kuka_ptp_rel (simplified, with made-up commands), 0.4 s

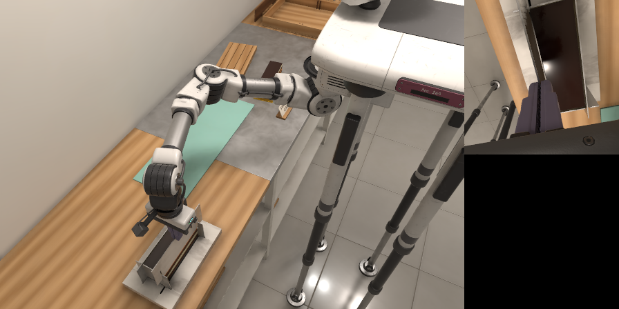R joints -34 107 -92 77 -73 92 21, 409 570 164, 0 0 -100, 100 0 0, 2. Torso joints 664. Base. Camera 46 905 984, 33 -58 -74, -88 -47 -2

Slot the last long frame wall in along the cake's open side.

PTP_REL {A1 0.07, A2 -0.68, A3 -0.52, A4 0.40, A5 -0.53, A6 -0.75, A7 0.15}
GRIP(0.0)
